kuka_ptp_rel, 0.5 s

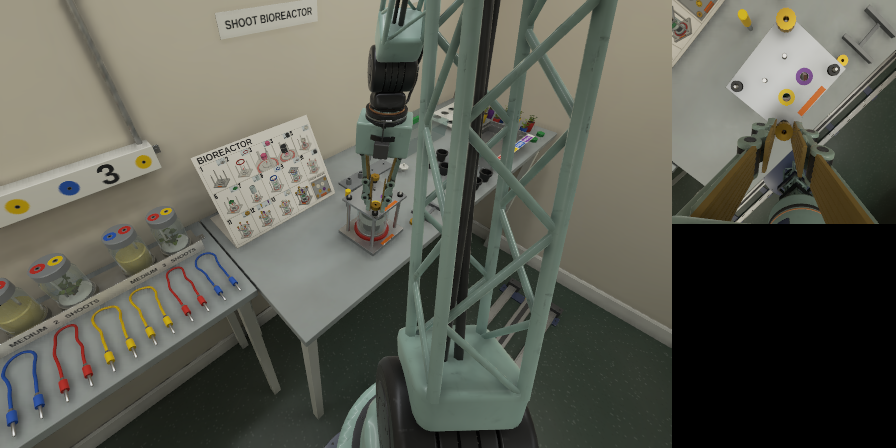R joints 41 21 129 0 30 -166, 449 -359 199, -1 0 -100, -81 -59 0, 25. Torso joints 154. Base. Camera 41 155 738, 53 -48 -69, -67 -74 0

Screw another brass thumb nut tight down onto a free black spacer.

PTP_REL {A1 0.06, A2 0.99, A3 0.28, A4 -0.02, A5 -1.24, A6 -0.04}
GRIP(22.8)
